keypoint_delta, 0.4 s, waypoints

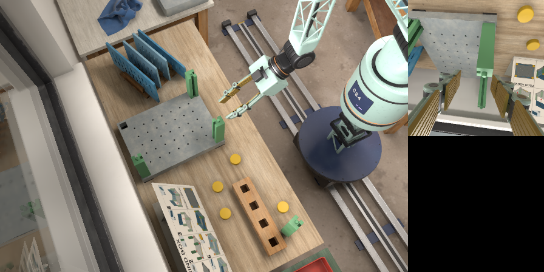R 63 1270 680, -69 69 -24, 34 2 -94, 62. Camera 1545, -2 92 40, 100 3 0

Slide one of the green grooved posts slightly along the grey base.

R497596498501501474520499482
